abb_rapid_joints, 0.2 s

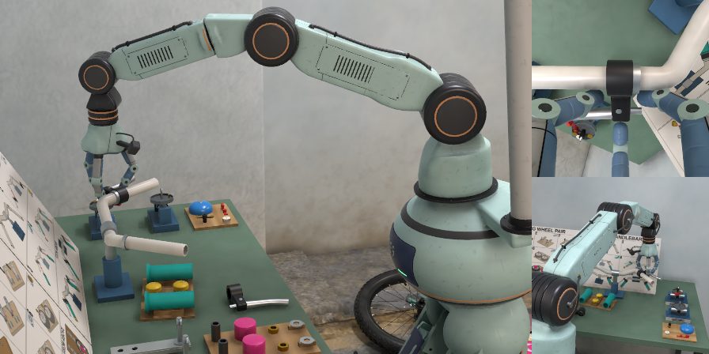R joints 13 55 46 -2 70 -23, 657 -162 156, 2 -6 -100, 98 20 1, 41, tips 0 -28 146, 25 15 147, -24 14 147. Torso joints 289. Base. Camera 575 1472 733, -14 -93 -33, -99 16 -1
MoveAbsJ [12.6,55.2,46.0,-1.6,70.0,-23.3], vmax, fine, tool0;
g_MoveTo 40.7;
Set_thumb [0.0,-28.5,146.5];
Set_index [24.7,14.6,146.5];
Set_middle [-24.1,14.1,146.6];
Set_torso [289.0];
Set_base [0.0,0.0,0.0];

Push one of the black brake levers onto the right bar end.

MoveAbsJ [12.6,54.9,45.8,-1.6,70.5,-23.3], vmax, fine, tool0;
Set_thumb [0.0,-28.8,146.5];
Set_index [24.8,14.3,146.6];
Set_middle [-24.4,13.9,146.3];
